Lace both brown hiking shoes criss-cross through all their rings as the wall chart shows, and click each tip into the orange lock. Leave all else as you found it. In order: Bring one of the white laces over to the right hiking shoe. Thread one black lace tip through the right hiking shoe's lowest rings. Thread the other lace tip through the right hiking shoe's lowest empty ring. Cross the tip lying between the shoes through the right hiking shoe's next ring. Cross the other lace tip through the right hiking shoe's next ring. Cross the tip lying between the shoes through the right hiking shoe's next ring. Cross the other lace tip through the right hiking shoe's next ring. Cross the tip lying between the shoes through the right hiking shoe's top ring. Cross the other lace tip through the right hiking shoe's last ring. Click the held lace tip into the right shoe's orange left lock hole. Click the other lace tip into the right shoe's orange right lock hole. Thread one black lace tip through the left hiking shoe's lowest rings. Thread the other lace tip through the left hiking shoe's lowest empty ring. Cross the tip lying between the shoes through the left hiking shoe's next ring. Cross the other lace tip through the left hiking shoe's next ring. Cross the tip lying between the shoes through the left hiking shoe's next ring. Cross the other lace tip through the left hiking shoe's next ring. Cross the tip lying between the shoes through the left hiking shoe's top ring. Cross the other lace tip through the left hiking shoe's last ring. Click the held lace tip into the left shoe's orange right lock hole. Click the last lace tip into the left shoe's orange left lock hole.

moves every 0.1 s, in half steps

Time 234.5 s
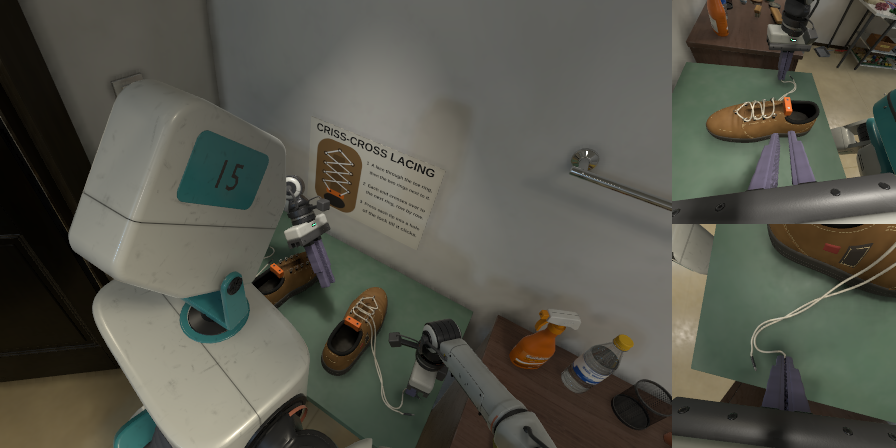C543 R570723342500600500540500592001e583631273 L515689393541573446448470420014e413629441

R491440504500448498500 L521540486
R490440510498426498500 L519534488
R486448515497410497500e496476518 L514524493
R486454519497404497500e495474521 L507514497
R489454520497404497500
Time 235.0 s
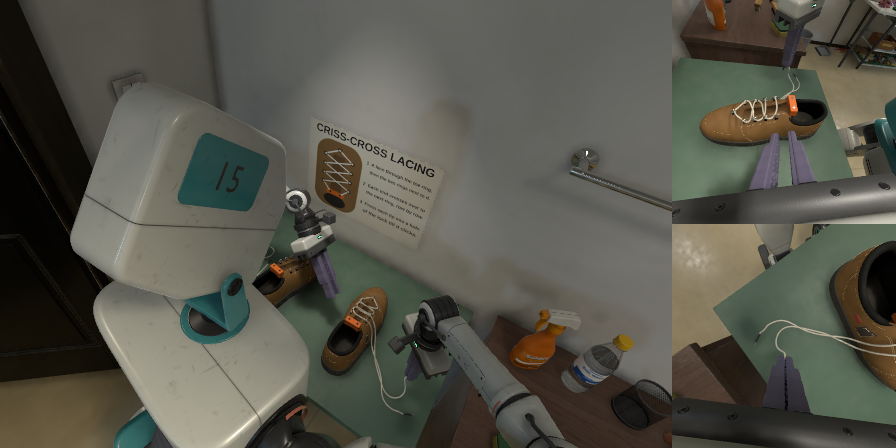C543 R567710345503600499473501596001e582625274 L519696391541573446448470420014e418632442

R493454521497404497500
R494458525494404499500
R495464532494404499500
R494472538494404499500e495484540
R494480546492404498500e495488550
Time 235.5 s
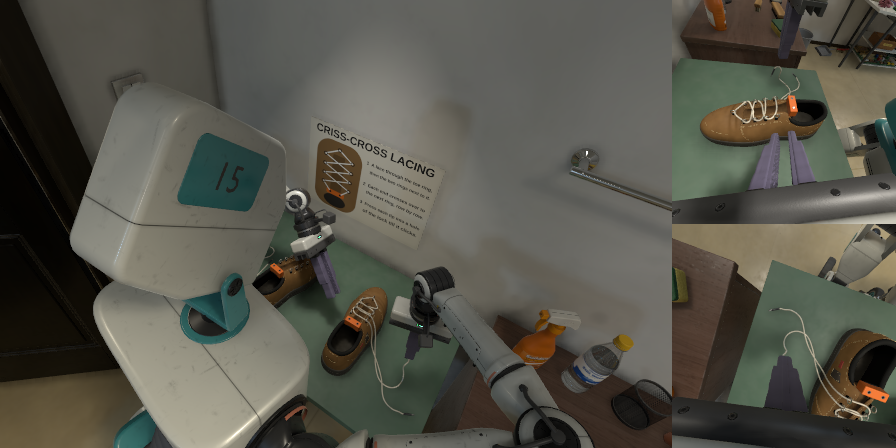C543 R565698354506600498404507528000e581621282 L519696391541573446448471420014e418632442

R493486552492404498500e494492556
R495492542494426499500
R498496518498466500500
R499500504
hold
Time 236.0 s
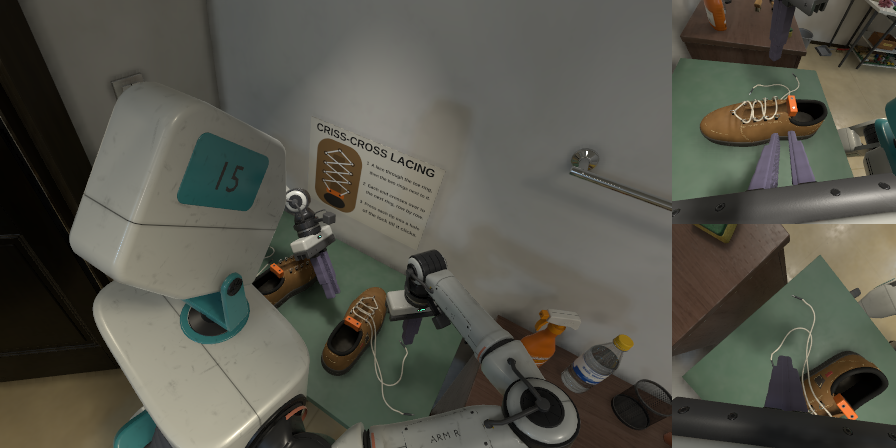C543 R564696361508600498401507485000e580620291 L519696391541573446448471420014e418632442

R500500500500500500500
hold
hold
hold
hold
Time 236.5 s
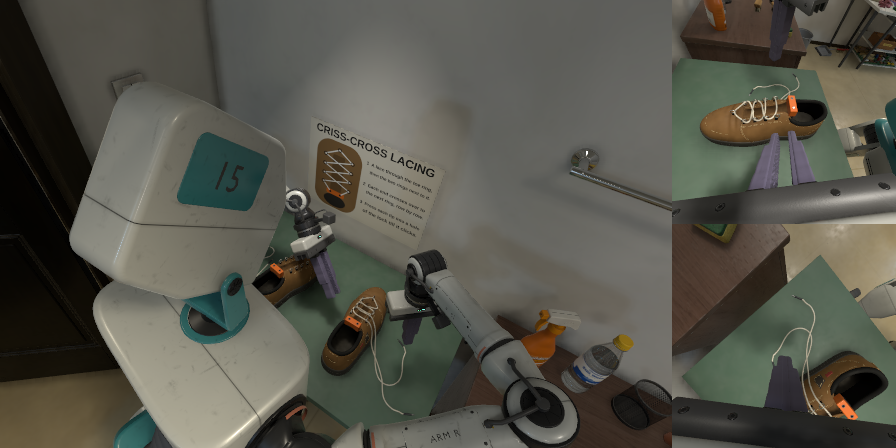C543 R564696361508600498401507485000e580620291 L519696391541573446448471420014e418632442

hold
hold
hold
hold
hold
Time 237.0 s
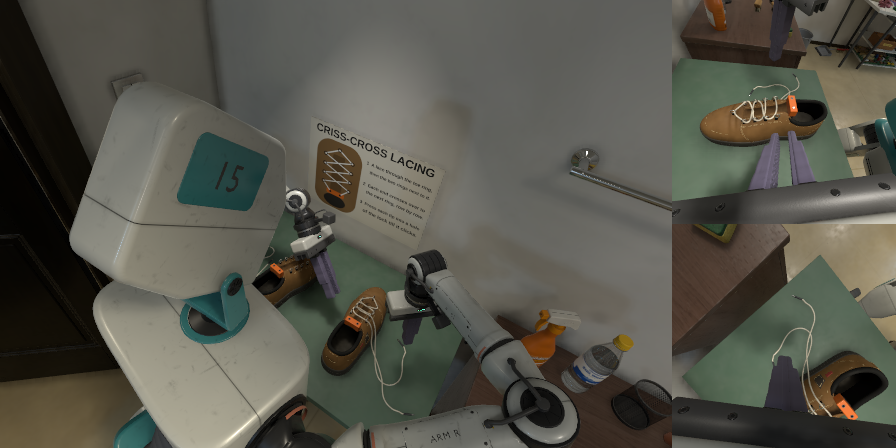C543 R564696361508600498401507485000e580620291 L519696391541573446448471420014e418632442

hold
hold
hold
hold
hold
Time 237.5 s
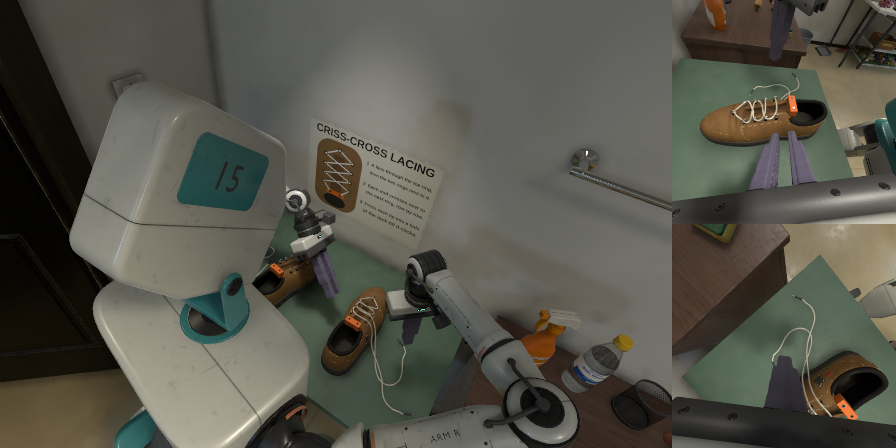C543 R564696361508600498401507485000e580620291 L519696391541573446448471420014e418632442

hold
hold
hold
hold
R507518508500490502526
R512540519499478504500
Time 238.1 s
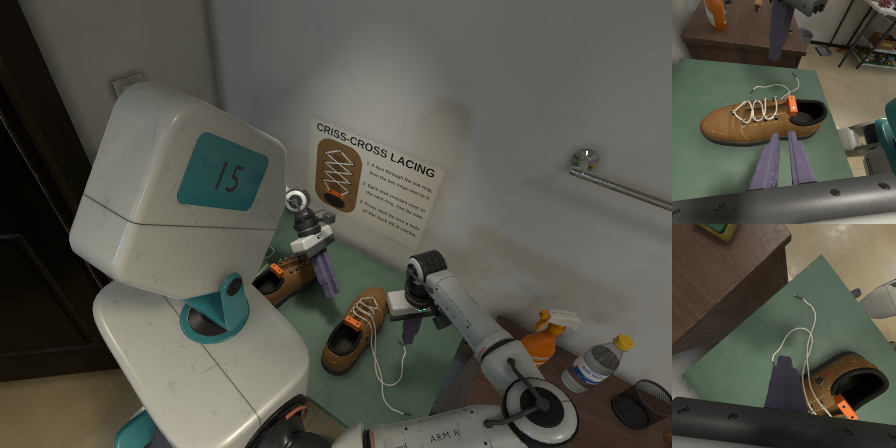C543 R564698362507600498402507482000e580621292 L519696391541573446448471420014e418632442

R521572535500464508500
R529596545502452511500
R526600540502454509500
R520586531503466505500
R511556517503482503500
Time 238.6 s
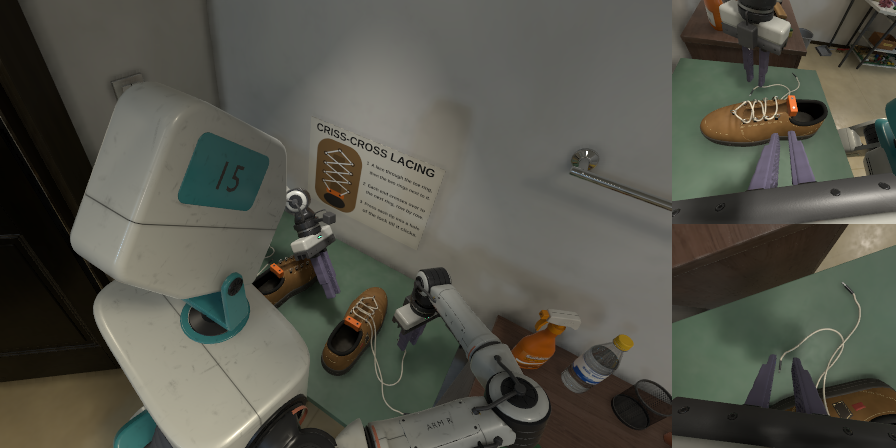C543 R570721371500600499415499448026e581635300 L519696391541573446448471420014e418632442

R503528507502494500500
R500510502
hold
hold
hold
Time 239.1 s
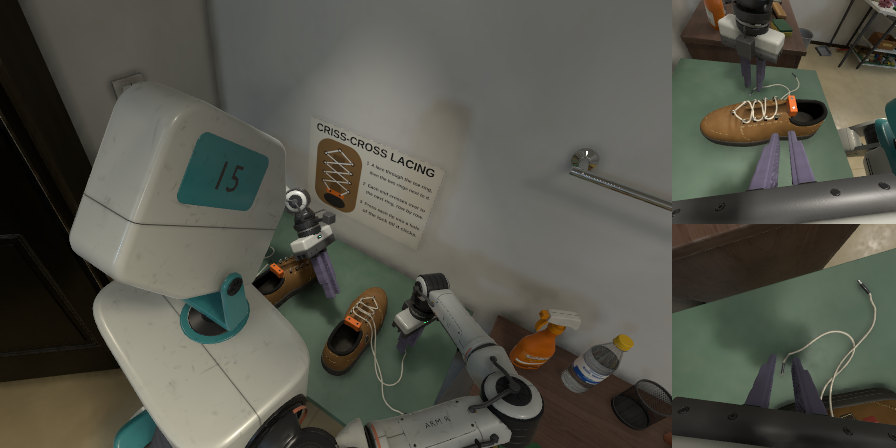C543 R571725372500600500416500446026e581637301 L519696391541573446448471420014e418632442

hold
hold
R498506500
R497512497
R495516497
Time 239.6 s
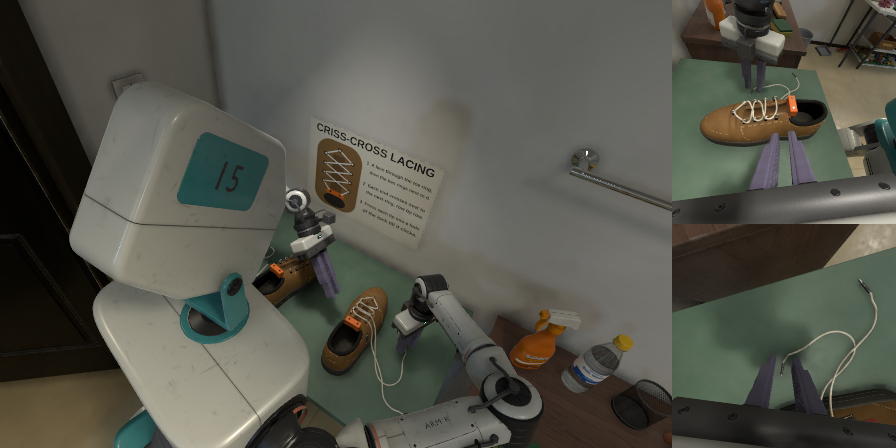C543 R570726372500600500416500446026e581637301 L519696391541573446448471420014e418632442

R497514497
R498508498e500498502
Re500496500
hold
R498502500500500500474
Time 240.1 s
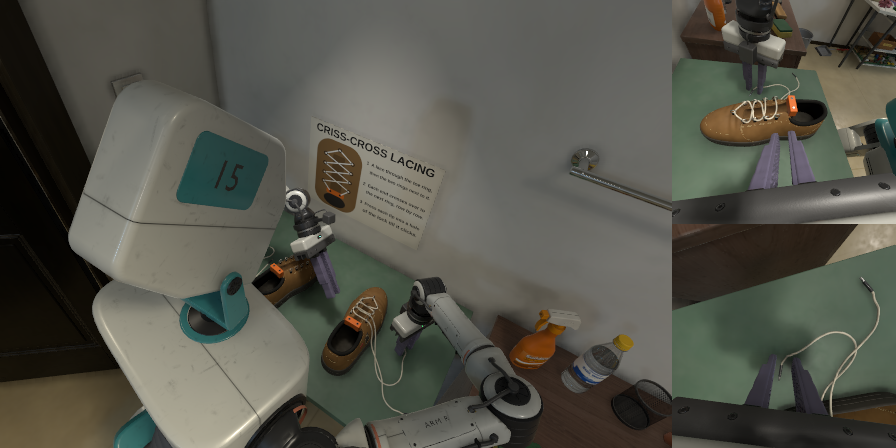C543 R570728372500600500416500446026e581637301 L519696391541573446448471420014e418631442

hold
hold
hold
R500502500
hold
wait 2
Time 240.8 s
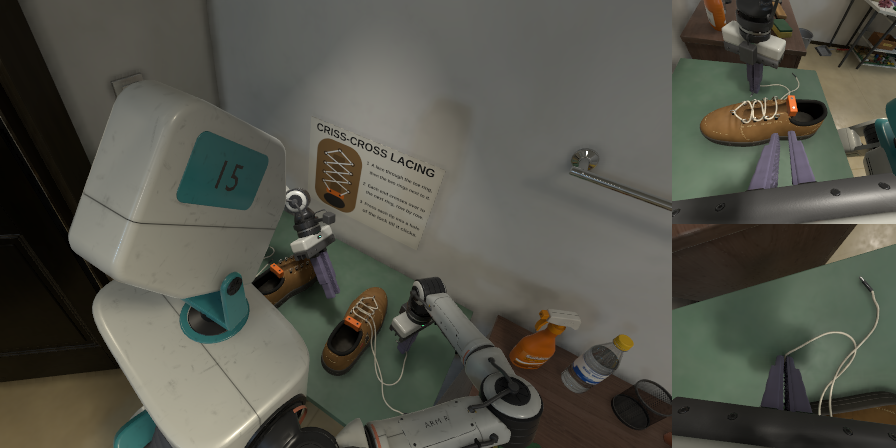C543 R570728372500600500416500446003e581638301 L519696391541573446448471420014e418631442

R502486498500496500500
R502464500500492498500
R499430504499478496500
R497404503495462495500
R490394508495452493500
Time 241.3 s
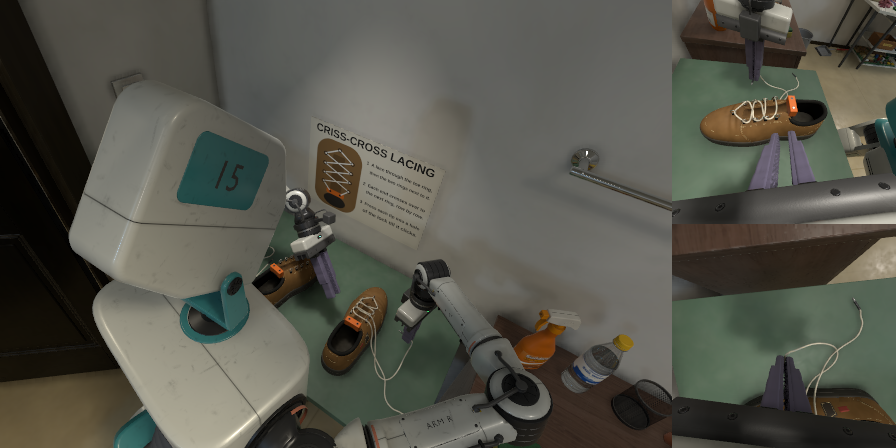C543 R570711372503600499430502429003e580631300 L519696391541573446448471420014e418631442

R477400511493446492500e484444515
R450422516492444492500
R425450523492446492500
R415478524492458490500
R415496524494470489500
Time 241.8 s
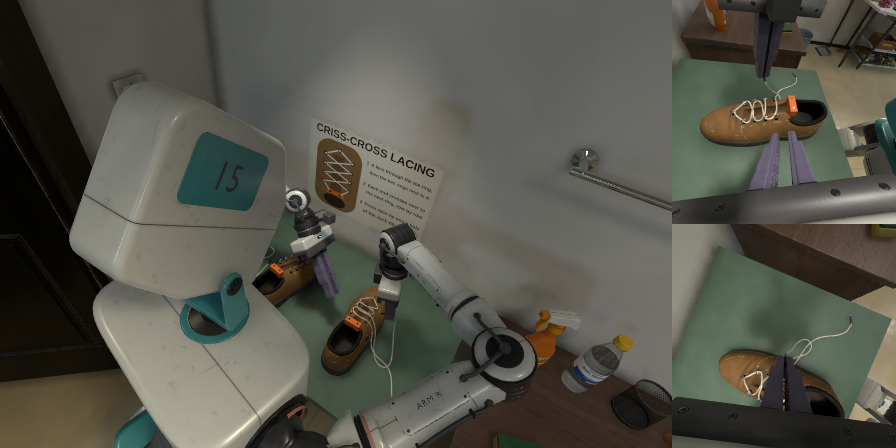C543 R555695377512599496467501406003e574620310 L519696391541573446448471420014e418632442

R427506523495484487500
R445506517495496485500
R463504510497500487500
R476502505498500491500
R491502502
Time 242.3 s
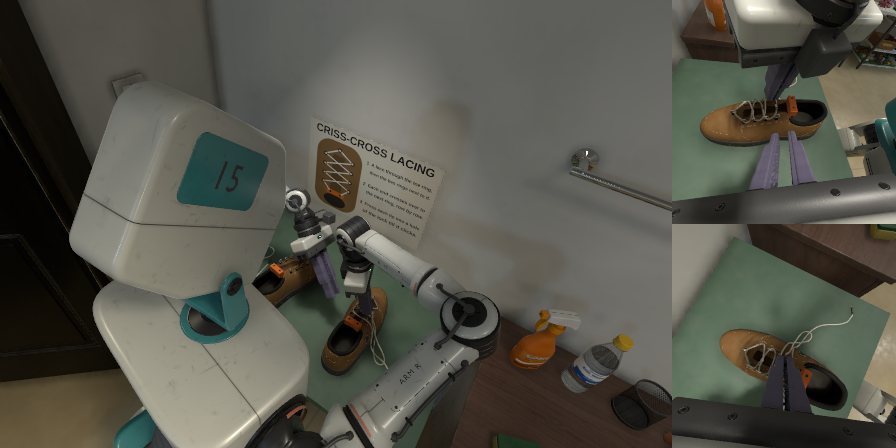C543 R540697381525597493474500403003e565617324 L519696391541573446448471420014e418632442

R498502502
hold
hold
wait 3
R500506500500500498500
R498512502498500498500
